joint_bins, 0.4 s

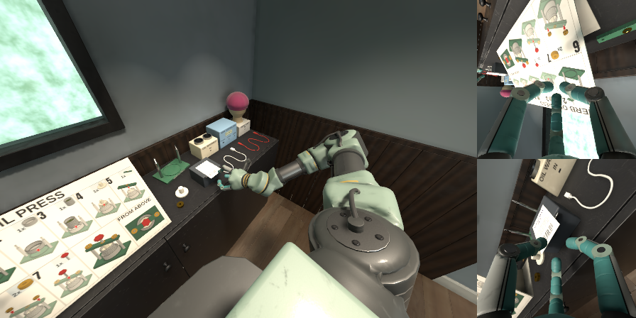R joints 69 75 -111 119 -14 -47 -57, 524 -364 76, 90 13 -42, -42 -5 -91, 36, tips 0 -26 147, 22 13 147, -22 13 147. L joints 37 80 -42 126 81 -43 -36, 494 294 201, 67 -47 -58, 26 87 -41, 12, tips 0 14 147, 12 -7 147, -12 -7 147. Torso joints 388. Base. Head -43 39. Camera 87 -59 614, 57 -53 -63, -68 -73 0

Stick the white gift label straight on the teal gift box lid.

128 128 128 128 128 128 128 64 128 128 128 128 128 128 128 128 128 128 128 128 128 128 128 128 23 128 128 128 128 128 128 128 128 128 128 128 128 128 128 128
